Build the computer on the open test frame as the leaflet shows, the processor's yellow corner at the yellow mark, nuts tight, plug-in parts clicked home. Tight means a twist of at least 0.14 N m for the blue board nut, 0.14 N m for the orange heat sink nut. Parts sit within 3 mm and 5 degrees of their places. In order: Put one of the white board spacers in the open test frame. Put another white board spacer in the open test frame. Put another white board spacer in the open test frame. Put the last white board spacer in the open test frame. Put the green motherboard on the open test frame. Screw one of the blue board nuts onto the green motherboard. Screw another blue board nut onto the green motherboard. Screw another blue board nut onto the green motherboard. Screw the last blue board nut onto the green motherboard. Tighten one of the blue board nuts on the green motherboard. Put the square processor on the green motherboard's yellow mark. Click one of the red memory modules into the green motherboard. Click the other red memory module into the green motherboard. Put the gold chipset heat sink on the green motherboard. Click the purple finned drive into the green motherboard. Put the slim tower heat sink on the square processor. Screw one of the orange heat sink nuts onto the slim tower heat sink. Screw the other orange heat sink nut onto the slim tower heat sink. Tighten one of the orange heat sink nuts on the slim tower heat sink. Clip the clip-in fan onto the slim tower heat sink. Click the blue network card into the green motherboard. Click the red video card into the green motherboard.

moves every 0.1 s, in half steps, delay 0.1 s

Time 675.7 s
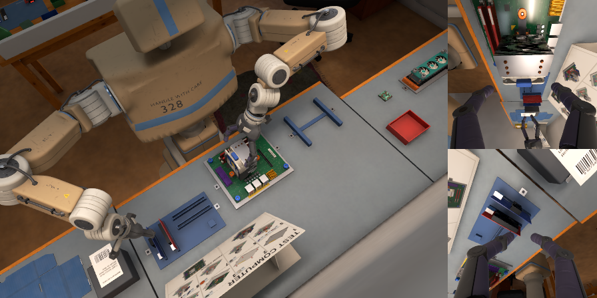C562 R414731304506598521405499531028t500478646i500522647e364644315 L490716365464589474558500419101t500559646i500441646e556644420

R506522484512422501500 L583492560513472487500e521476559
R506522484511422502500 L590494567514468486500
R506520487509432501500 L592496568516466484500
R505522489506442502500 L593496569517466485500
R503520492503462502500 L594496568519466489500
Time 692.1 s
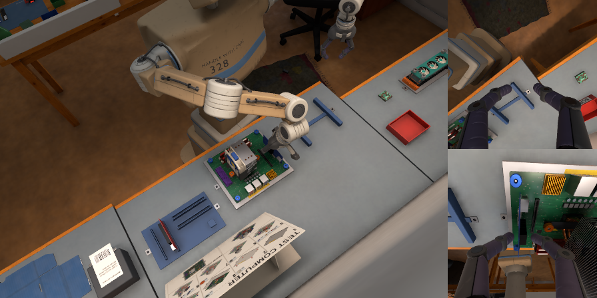C562 R521743382479594526417497445028t500477646i500522646e482653371 L585718465500600500600500497037t500527646i500474646e590635516

R496472502
R496454502
R494436500
R490416496500502500500
R484400491500506500500
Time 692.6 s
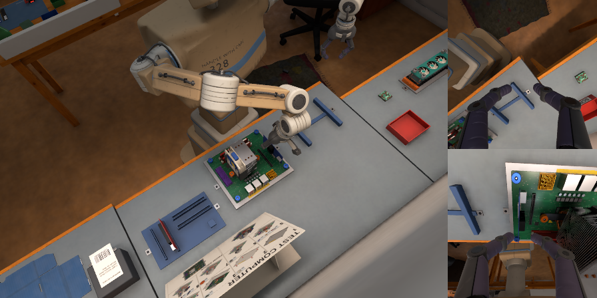C562 R520732381480594526417497445028t500477646i500522646e481647372 L585718465500600500600500497037t500527646i500473646e590635516

R468402478500518500500
R452416463500536500500
R433442446501556501500e407468432
R422472435503572500500e383488415
R413496429503580500500e367508414
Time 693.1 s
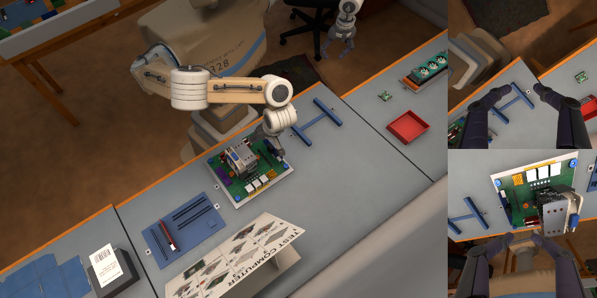C562 R510712372490595531403498474028t500477646i500522646e465633363 L585718465500600500600500497037t500527646i500473646e590635516

R411510428501582501500e362524425
R413518429500582500500
R414522431500584500500
R413524429500584500500
R410524426500586500500
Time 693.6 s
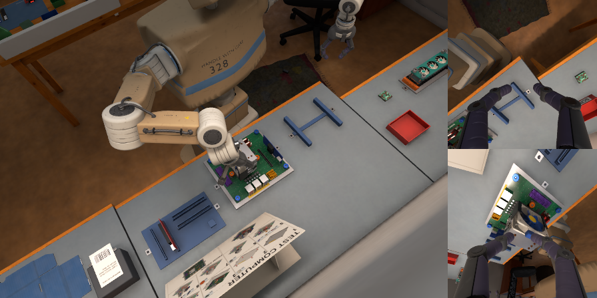C562 R488716352515594530413499549028t500477646i500522646e427640345 L585718465500600500600500497037t500527646i500473646e590636516

R413522429500582500500
R413522429500584500500
R417522430499584501500
R417522430499584501500
R417522430499584501500
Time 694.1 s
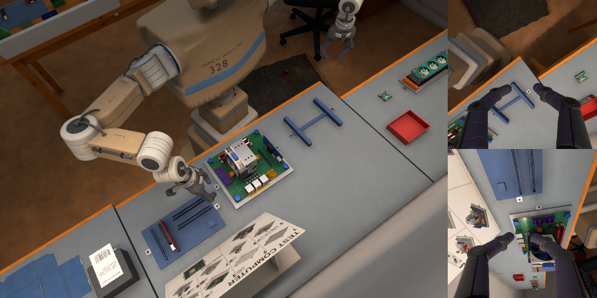C562 R466723332533594511472499596028t500477646i500522646e396654346 L585718464500600500600500497037t500527646i500473646e590636516

R419522432499582501500
R417522430497584500500
R417522430497584503500
R421524432497582503500
R423530430497582503500
